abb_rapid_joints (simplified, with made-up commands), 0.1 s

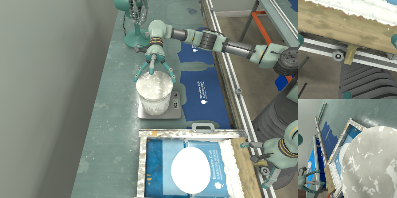R joints 63 78 -29 60 -83 97 -86, 517 -571 218, 71 60 -37, -29 -23 -93, 142, tips 0 -82 144, 87 44 136, -87 44 136. L joints 105 3 -87 88 -113 116 -43, 447 -70 102, 0 0 -100, 0 -100 0, 142, tips 0 82 147, 71 -41 147, -71 -41 147. Torso joints 269. Camera 830 -204 775, -34 -45 -82, -73 68 -7
T_ROB_R: MoveAbsJ [63.1,78.4,-29.3,60.2,-82.8,96.6,-85.7], v10, fine, tool0;
T_ROB_R: g_MoveTo 142.1;
T_ROB_R: Set_thumb [0.0,-81.9,143.7];
T_ROB_R: Set_index [86.9,43.8,136.4];
T_ROB_R: Set_middle [-87.0,44.4,136.1];
T_ROB_L: MoveAbsJ [105.2,3.2,-87.0,87.9,-113.5,115.6,-42.8], v10, fine, tool0;
T_ROB_L: g_MoveTo 142.1;
T_ROB_L: Set_thumb [0.0,82.0,146.6];
T_ROB_L: Set_index [71.1,-41.0,146.5];
T_ROB_L: Set_middle [-71.1,-41.0,146.5];
Set_torso [269.1];

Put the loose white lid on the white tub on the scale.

T_ROB_R: Set_thumb [0.0,-82.6,143.1];
T_ROB_R: Set_index [69.0,39.9,144.4];
T_ROB_R: Set_middle [-70.2,40.6,144.2];
